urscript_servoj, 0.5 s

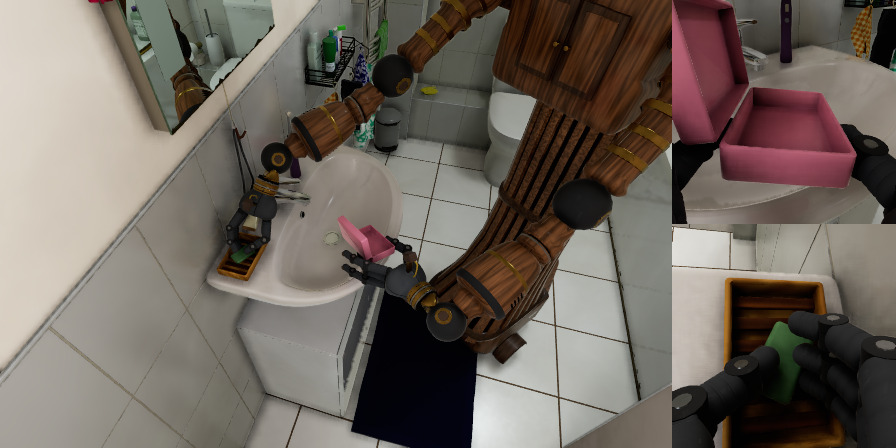R joints 48 6 26 39 -37 20, 829 -242 37, 67 28 -69, 59 -77 25, 8, tips 0 -12 144, 23 12 147, 0 14 147, -23 17 147. L joints 33 -3 35 84 -88 -27, 588 -25 75, -3 -100 -7, -100 3 -8, 60, tips 0 41 145, 23 -78 145, 0 -36 146, -23 -78 145. Torso joints 913. Camera 970 405 818, -36 -55 -75, -82 56 -3
servoj([0.8388, 0.1060, 0.4588, 0.6846, -0.6513, 0.3463]) # right
rq_move(239) # right
set_thumb([0.000, -0.012, 0.144]) # right
set_index([0.023, 0.012, 0.147]) # right
set_middle([0.000, 0.014, 0.147]) # right
set_ring([-0.023, 0.017, 0.147]) # right
servoj([0.5778, -0.0450, 0.6023, 1.4703, -1.5334, -0.4674]) # left
rq_move(134) # left
set_thumb([0.000, 0.041, 0.145]) # left
set_index([0.023, -0.078, 0.145]) # left
set_middle([0.000, -0.036, 0.146]) # left
set_ring([-0.023, -0.078, 0.145]) # left
set_torso([0.913])

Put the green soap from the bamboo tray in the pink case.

servoj([0.8467, 0.1051, 0.4327, 0.6893, -0.6402, 0.3338]) # right
rq_move(255) # right
set_thumb([0.000, -0.005, 0.145]) # right
set_index([0.023, 0.004, 0.147]) # right
set_middle([0.000, 0.004, 0.147]) # right
set_ring([-0.023, 0.016, 0.146]) # right
servoj([0.5901, -0.0441, 0.5771, 1.4719, -1.5332, -0.4795]) # left
rq_move(164) # left
set_thumb([0.000, 0.020, 0.141]) # left
set_middle([0.000, -0.005, 0.137]) # left
